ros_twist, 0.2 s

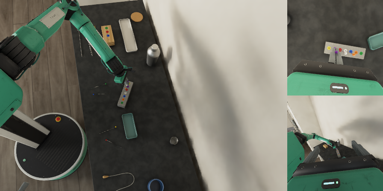R 513 -70 1465, -10 99 -7, 99 10 -1, 110. L 393 579 949, 37 11 -92, 27 -96 -1, 0. Camera 683 85 2152, -12 37 -92, 85 52 10

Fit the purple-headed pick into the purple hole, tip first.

right_twist: {linear: {x: 0.000, y: 0.000, z: 0.000}, angular: {x: 0.00, y: 0.00, z: 0.00}}
right_gripper: {position: 0.110}
left_twist: {linear: {x: -0.001, y: 0.001, z: -0.021}, angular: {x: 0.00, y: 0.00, z: 0.00}}
left_gripper: {position: 0.000}
